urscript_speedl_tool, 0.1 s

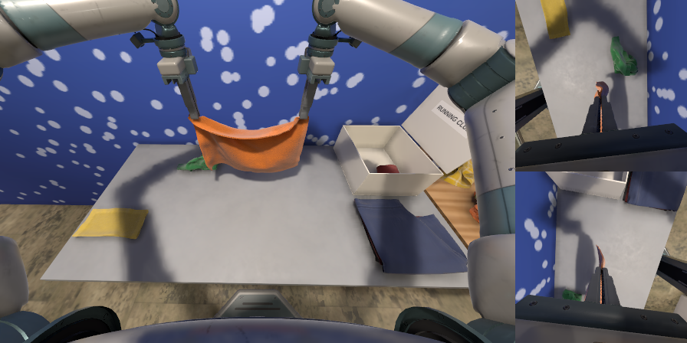R 148 297 506, -4 100 0, 0 0 -100, 4. L -205 298 508, 3 100 0, 0 0 100, 4. Base. Head 0 49. Camera 690, 0 75 66, 100 0 0

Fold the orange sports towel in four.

speedl(in_tool([0.000, 0.004, -0.002, 0.00, 0.00, 0.00]), a=5) # right
rq_move(255) # right
speedl(in_tool([0.000, -0.004, -0.002, 0.00, 0.00, 0.00]), a=5) # left
rq_move(255) # left
set_base([0.004, -0.074, 0.00])
set_head([0.00, 0.00])
